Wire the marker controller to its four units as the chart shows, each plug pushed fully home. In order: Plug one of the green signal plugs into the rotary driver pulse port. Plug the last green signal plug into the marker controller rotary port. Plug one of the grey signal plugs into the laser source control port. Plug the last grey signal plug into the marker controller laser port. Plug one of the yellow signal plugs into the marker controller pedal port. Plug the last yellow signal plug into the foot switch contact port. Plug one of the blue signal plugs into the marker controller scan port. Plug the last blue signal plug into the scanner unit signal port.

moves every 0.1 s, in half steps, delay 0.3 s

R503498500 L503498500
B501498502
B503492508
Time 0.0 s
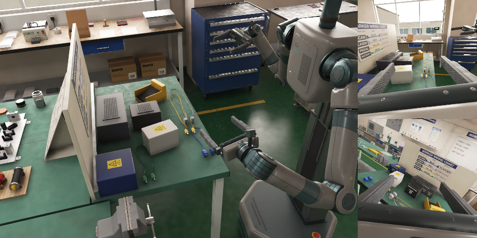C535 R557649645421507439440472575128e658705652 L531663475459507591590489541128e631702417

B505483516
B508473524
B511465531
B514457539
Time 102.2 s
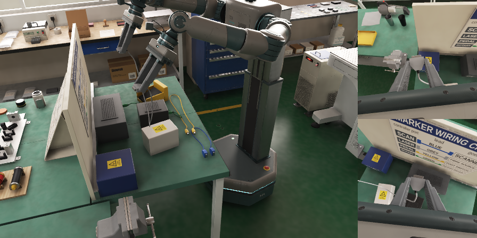C535 R428623573456587477454500589039e466586671 L458622477443577471455500589038e577596504

R505496507 B513528478
B508520484
B505511491
hold
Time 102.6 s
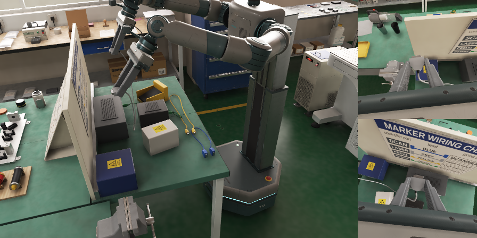C535 R420623571454587482463500593039e468585665 L440622472440577477464500593038e562596487

hold
hold
hold
hold
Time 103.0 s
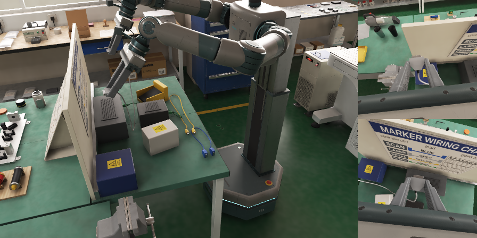C535 R417623570453587483466500594039e469585664 L435622472440577479467500594038e557596483

hold
R502498504
hold
hold
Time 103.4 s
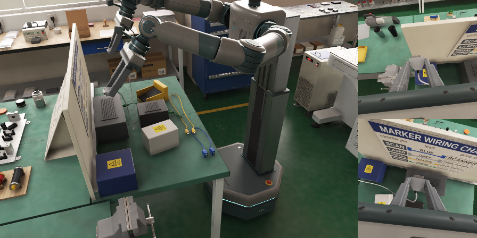C535 R418623571453587483466500594039e469586663 L435621472440577479467500594038e557596483

hold
L502496504
hold
R502500501 L502498504
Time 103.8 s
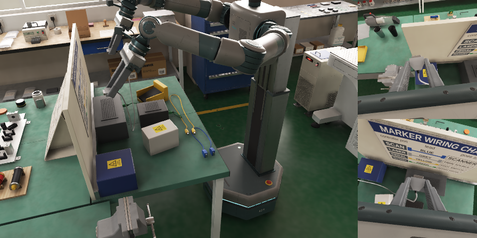C535 R417623571453587483466500594039e469586663 L435622472440577479467500594038e557596483

R495510490498500499500 L492514509500502500500
R487524475494500498500 L480534517500504497500
R477546451491502495500 L462564525500506497500
R467564431488502495500 L450588530501508496500
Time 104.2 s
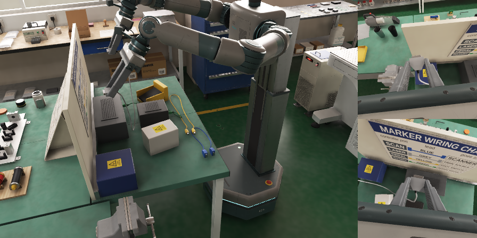C535 R417623571453587483466500594039e469586663 L435622472440577479467500594038e557596483

R465582419487502494500 L450610533501508496500
R469592417487502494500 L461622532501508496500
R481600425488502495500 L484628531501506496500
R493606435491502495500 L505628525
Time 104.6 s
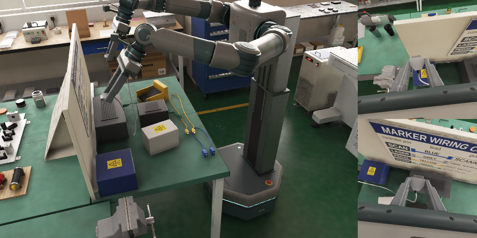C535 R415628565455587481467504594039e469590657 L431628474440578480469500595038e553600485

R506614447495500496500 L523630523501502496500
R518622458497500495500 L532630518
R529626467500500494500 L541630517
R534626476500500494500 L549626517501500496500e529556482
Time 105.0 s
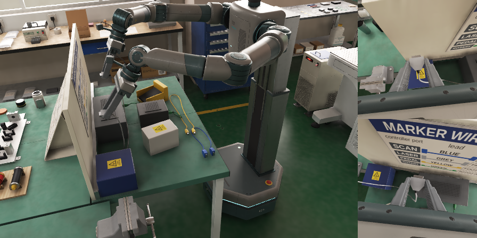C535 R409646550459588475468512594039e471600645 L425652479442580484473500596038e549610486

R543622484500500494500 L559618517e537550479
R551616494501500496500 L569608518501502496500
R559610506501500496500 L579602519501502496500
R565604514501500496500 L585594518
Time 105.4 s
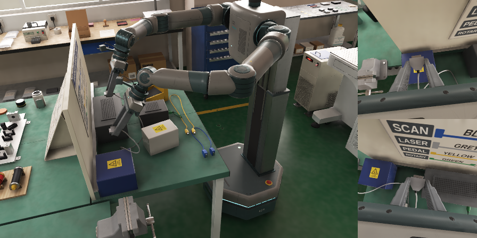C535 R413667543462589475469513594039e472612639 L431674482443581484473500596038e554620482

R570600524500500494500 L586592517503500497500
R573596526500498494500 L582594516503500497500
R563592531 L569596512
R550592531501500498500 L552596511501500496500e523542498
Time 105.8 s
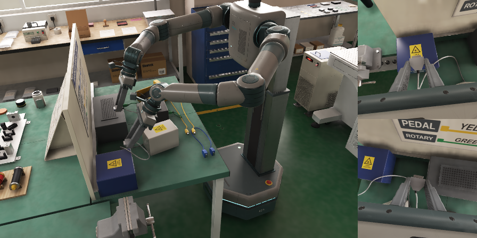C535 R422686543464590476470513594039e471623641 L443692484445582485474501597038e563627478

R531588532500500503500 L533598508e505542507
R515584532499500504500 L520598507e495542512
R500578540498500506500 L513586506e495540512
R490566547498500506500 L509568505e492536512
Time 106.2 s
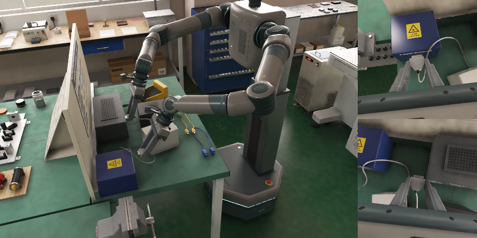C535 R432703547466591475469514594039e470632648 L454709486446583486474500597038e572635475

R487548555498500509500 L506540505e492522509
R482528564498500509500 L505518504
R480514568498500509500
R478506571499500507500
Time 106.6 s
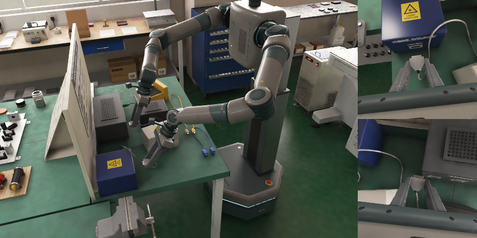C535 R433715552464590475469514594039e469640653 L457723487447584486474500596038e572641476

R480504565498500506500
R484502555498500506500
R490500539499500504500
hold
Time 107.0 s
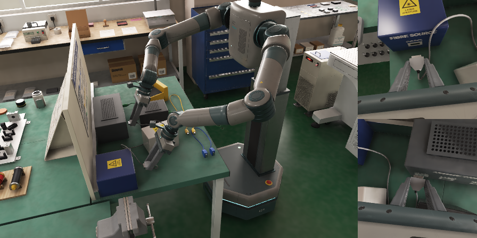C535 R430721562459588474468513594039e467643664 L457727487447584486474500596038e572642477

hold
hold
hold
hold
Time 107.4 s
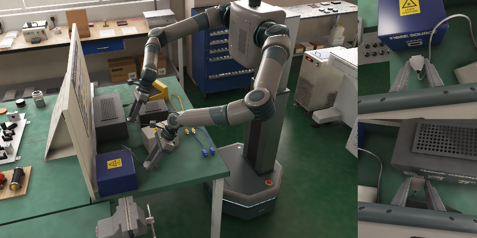C535 R427721570457586473468514594039e466643671 L457727487447584486474500596038e572642477

hold
L500496503
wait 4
R498508517502500491500 L483502498499500502500
R494518532503498484500 L468508494
R488526548507498477500 L455512490
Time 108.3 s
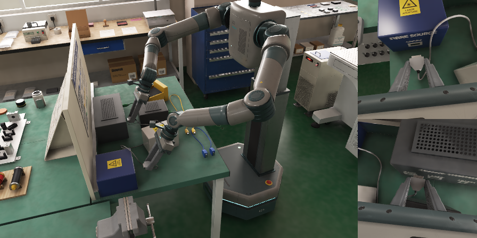C535 R427721570457586473468513594039e466643671 L457727487447584486474500596038e572642477

R487530555507498474500 L453512490
R488528550507498474500 L458506493
R487524542506498478500 L467500495
R483514525505498486500 L476496495499500502500
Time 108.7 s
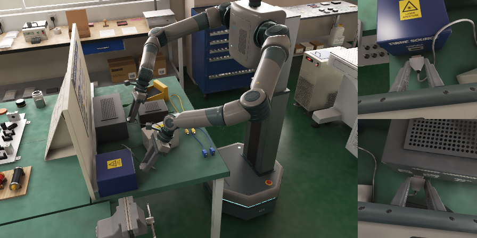C535 R426724575465590475468514594039e466643673 L452728485447583486474500597038e568643479

R480504511 L477496496
R476500500 L471498493
R474500496 L468498494
R471500493 L471498493
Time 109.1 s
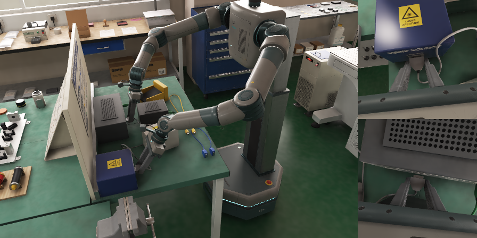C535 R423728581476595478469514594039e466644675 L447729484447584486474500597038e563644481

R465500491
hold
hold
hold
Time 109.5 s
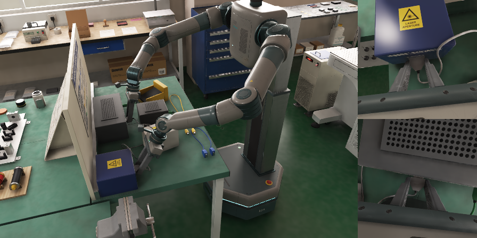C535 R421728581479595479469514594039e466644672 L446729484448584486474500597038e560645483

R471500493
hold
hold
R468500494
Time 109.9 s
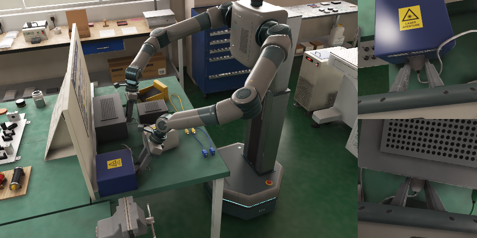C535 R421728581479596480469513594038e467644670 L446729484448584486474500597038e559645484

R465500491
hold
hold
R470500495
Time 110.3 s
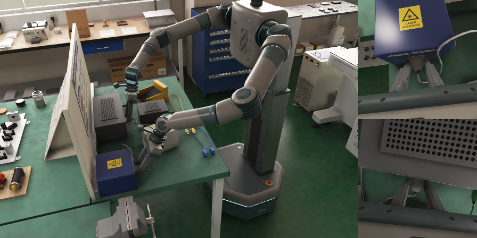C535 R421728581479596480469513594038e467644669 L446729484448584486474500597038e559645484

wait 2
R479500497e496494510 L483498498
R487500499 L490498499
R494500500 L499498502
R500498503 L505498504
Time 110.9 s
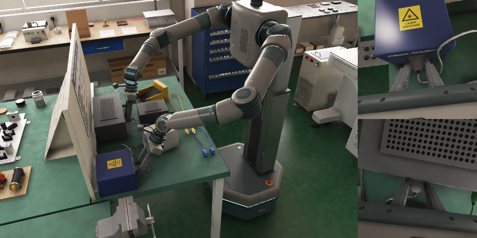C535 R420728580479596480469513594038e467644668 L446729484448584486474500597038e559645484

hold
hold
hold
hold
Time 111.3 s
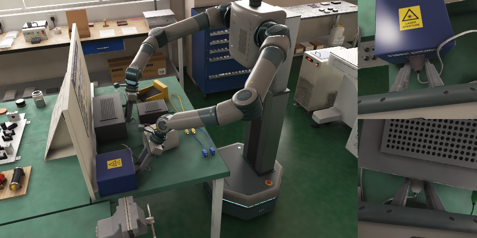C535 R420728580477595479469513594038e466643671 L446729484447583485474500597038e561645482

R502498504
R505498504500500500500 L505496504
Le493494502
hold
